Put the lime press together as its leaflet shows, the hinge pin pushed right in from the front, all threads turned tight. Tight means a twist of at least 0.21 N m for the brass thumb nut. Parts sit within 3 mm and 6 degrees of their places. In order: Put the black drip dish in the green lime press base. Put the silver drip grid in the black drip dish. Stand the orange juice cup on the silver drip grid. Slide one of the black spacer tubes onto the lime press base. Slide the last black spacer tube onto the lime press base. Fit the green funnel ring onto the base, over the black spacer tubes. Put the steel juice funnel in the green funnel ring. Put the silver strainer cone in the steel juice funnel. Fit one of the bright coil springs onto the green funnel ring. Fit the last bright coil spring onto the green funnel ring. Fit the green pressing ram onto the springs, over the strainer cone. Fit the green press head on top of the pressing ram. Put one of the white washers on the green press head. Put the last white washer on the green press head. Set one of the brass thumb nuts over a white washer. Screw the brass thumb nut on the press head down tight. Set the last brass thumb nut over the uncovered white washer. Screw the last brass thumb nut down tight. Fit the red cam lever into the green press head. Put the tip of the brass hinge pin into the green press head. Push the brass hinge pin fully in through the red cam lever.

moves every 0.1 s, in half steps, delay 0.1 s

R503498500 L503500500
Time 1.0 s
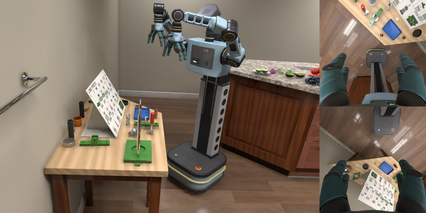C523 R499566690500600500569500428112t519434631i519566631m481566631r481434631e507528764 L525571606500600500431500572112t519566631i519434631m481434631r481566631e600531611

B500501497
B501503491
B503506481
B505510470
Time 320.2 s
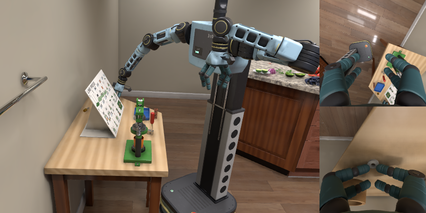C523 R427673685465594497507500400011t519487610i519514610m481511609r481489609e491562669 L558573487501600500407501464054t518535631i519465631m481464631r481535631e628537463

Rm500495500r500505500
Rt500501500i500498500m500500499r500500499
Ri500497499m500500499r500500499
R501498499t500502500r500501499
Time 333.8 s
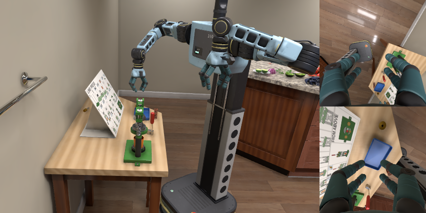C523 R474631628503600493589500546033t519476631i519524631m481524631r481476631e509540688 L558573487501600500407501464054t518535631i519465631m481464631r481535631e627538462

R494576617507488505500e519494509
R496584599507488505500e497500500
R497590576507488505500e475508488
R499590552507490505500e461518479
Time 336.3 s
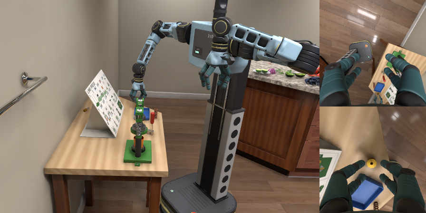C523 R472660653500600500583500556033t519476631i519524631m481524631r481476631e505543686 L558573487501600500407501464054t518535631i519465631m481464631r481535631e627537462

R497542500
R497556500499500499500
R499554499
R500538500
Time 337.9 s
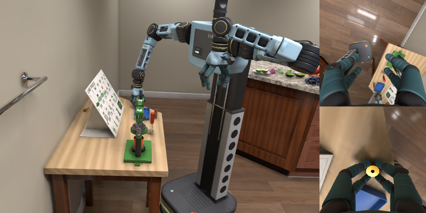C523 R472670653501600500583500556008t519489631i519512631m481512631r481488631e497548680 L558573487501600500407501464054t518535631i519465631m481464631r481535631e627537462

Rt500499500i500500499m500495500r500499500
Rt500502499i500496498m500496498r500504498
Rt500506497i500491496m500492496r500509496
Rt500505498i500493498m500495497r500508497
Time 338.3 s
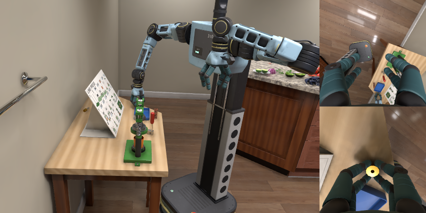C523 R472670653501600500583500556005t519490631i519511631m481509631r481489631e497548680 L558573487501600500407501464054t518535631i519465631m481464631r481535631e627537462

hold
Ri500495498m500496498
hold
hold
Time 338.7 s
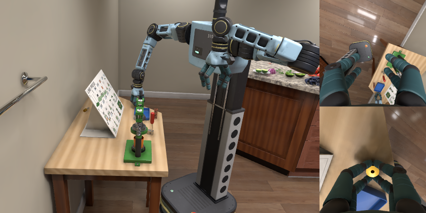C523 R472670653501600500583500556000t519492630i519508630m481507630r481492630e497548680 L558573487501600500407501464054t518535631i519465631m481464631r481535631e627537462

R501482501
R501462499499498501500
R503434494499484501500
R502412487500466503500
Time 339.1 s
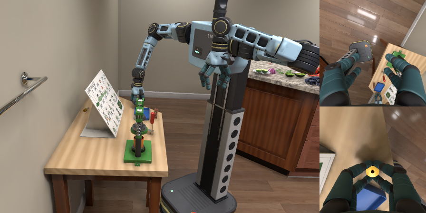C523 R472667653500600500583500556000t519492630i519508630m481507630r481492630e499547681 L558573487501600500407501464054t518535631i519465631m481464631r481535631e627537462

R504402472500446500500t500503499i500495498m500495498r500506498
R505402455500432500500t500504498i500494497m500494497
R504408436500424500500t499505498i500493497m500493497r500507497
R505416422500420500500r500507497
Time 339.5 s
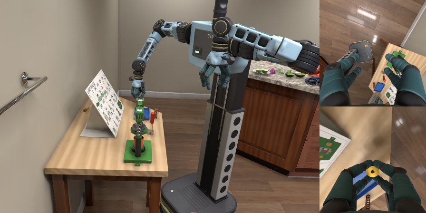C523 R472652649500600500564500576000t519493630i519508630m481507630r481493630e507542687 L558573487501600500407501464054t518535631i519465631m481464631r481535631e627537462

R505424414500418500500i500493497
R508430408501416499500
R507436404500416500500
R507440401500416500500
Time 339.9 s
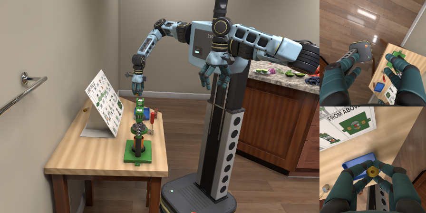C523 R473640635500600500526500597000t519493630i519508630m481507630r481493630e508541687 L558573487501600500407501464054t518535631i519465631m481464631r481535631e627537462

R508442400500418500500
R508442400500418500500
R508442400500418500500
R508444400500418500500
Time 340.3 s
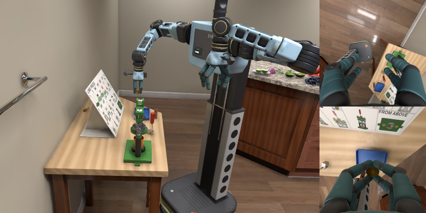C523 R473631620500600500481500598000t519493630i519508630m481507630r481493630e501542684 L558573487501600500407501464054t518535631i519465631m481464631r481535631e627537462

R508444400500418500500
R507444398499418499500
R507444398500418500500
R507444398500418500500
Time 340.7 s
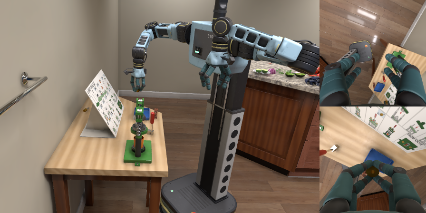C523 R474623604500600501441499581000t519493630i519508630m481507630r481493630e492545676 L558573487501600500407501464054t518535631i519465631m481464631r481535631e627537462

R508444400500418500500e438498421
R507442401500418500500
R507442401500418500500
R507442401499418499500
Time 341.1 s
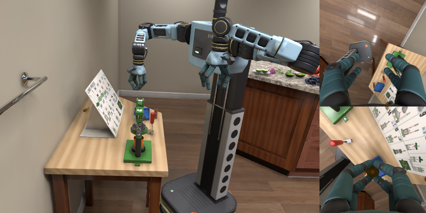C523 R475614588499600501412499547000t519493630i519508630m481507630r481493630e483545664 L558573487501600500407501464054t518535631i519465631m481464631r481535631e627537462

R508444400499418499500
R508444400500418500500
R508444400500418500500
R508444400500418500500
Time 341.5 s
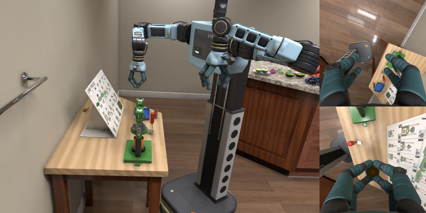C523 R476605572500600501400500505000t519493630i519508630m481507630r481493630e475544650 L558573487501600500407501464054t518535631i519465631m481464631r481535631e627537463

R507442401500418500500e479476400
R507444401497418500500e484476400
R505444400497418500500e491476399
R507446398497418500500e498476398
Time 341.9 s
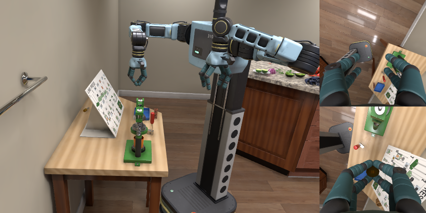C523 R477597557500600501408500461000t519493630i519508630m481507630r481493630e471541634 L558573487501600500407501464054t518535631i519465631m481464631r481535631e627537463

R507454398500418500500
R508464400500420500500
R507480407499426501500
R507500420497434500500
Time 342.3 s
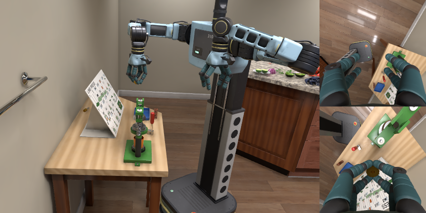C523 R477590540500600501433501426000t519493630i519508630m481507630r481493630e471537618 L558573487501600500407501464054t518535631i519465631m481464631r481535631e628537463

R505528438497438500500
R503550456497442500500
R501562475499456501500
R500564489499474501500
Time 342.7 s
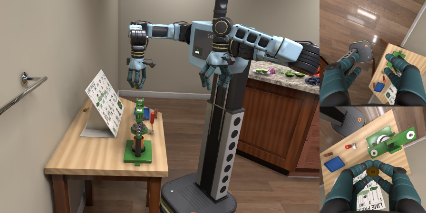C523 R478594530500600501462501408000t519493630i519508630m481507630r481493630e474538607 L558573487501600500407501464054t518535631i519465631m481464631r481535631e628537463

R501548499
hold
hold
R501502504
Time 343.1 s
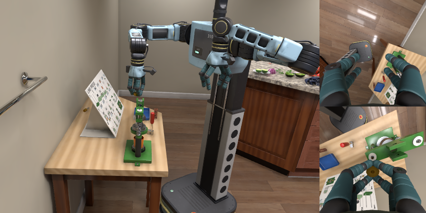C523 R478601529500600500469500405000t519493630i519508630m481507630r481493630e474542605 L558573487501600500407501464054t518535631i519465631m481464631r481535631e628537463

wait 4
R500498506
hold
hold
hold
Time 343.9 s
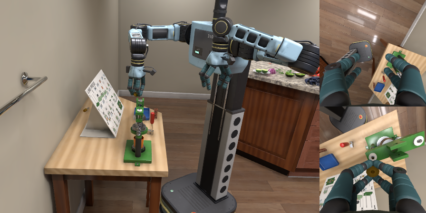C523 R478601529500600500469500405000t519493630i519508630m481507630r481493630e474542606 L558573487501600500407501464054t518535631i519465631m481464631r481535631e628537463

hold
R500500503
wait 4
R503498503
R507498502
R510500499
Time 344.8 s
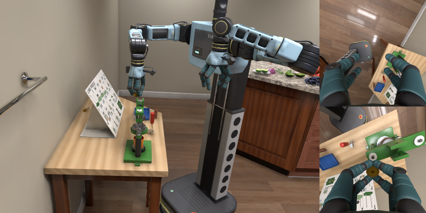C523 R478602529500600500469500405000t519493630i519508630m481507630r481493630e474542606 L558573487501600500407501464054t518535631i519465631m481464631r481535631e628537463

R514500498
R516502496
R516502496
R514502498
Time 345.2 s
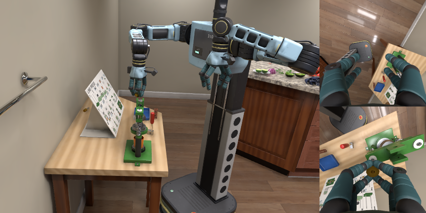C523 R480602528500600500469500405000t519493630i519508630m481507630r481493630e474542605 L558573487501600500407501464054t518535631i519465631m481464631r481535631e628537463

R514502498
R516502499
R514502498499500499500
R511500500
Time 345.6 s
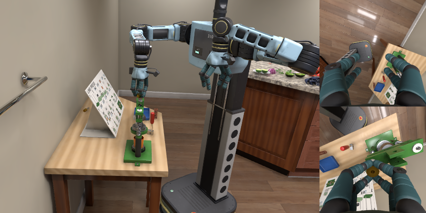C523 R482602527500600500469500405000t519493630i519508630m481507630r481493630e475543604 L558573487501600500407501464054t518535631i519465631m481464631r481535631e628537463

hold
R504502502
R501508501
R501512501
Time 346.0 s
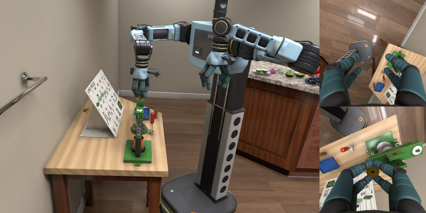C523 R483603527500600500469500405000t519493630i519508630m481507630r481493630e475543603 L558573487501600500407501464054t518535631i519465631m481464631r481535631e628537463

R500512503
R501512504
R501512504
hold
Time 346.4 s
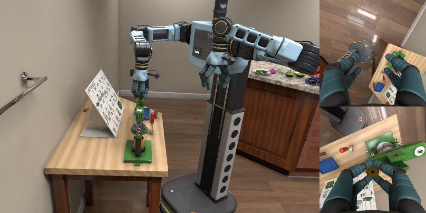C523 R483605527500600500469500405000t519493630i519507630m481506630r481493630e475544603 L558573487501600500407501464054t518535631i519465631m481464631r481535631e628537463

R500498503
hold
hold
hold
hold
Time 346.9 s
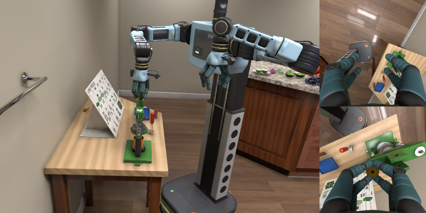C523 R483605527500600500469500405000t519493630i519507629m481506630r481493630e475544603 L558573487501600500407501464054t518535631i519465631m481464631r481535631e628537463

hold
R500500503500544500500
R500500503500586500500t500507497i500489495m500488495r500512495
R500500503500624500500t500510495i500485492m500485492r500516492
R500500503500640500500i500485492m500484492
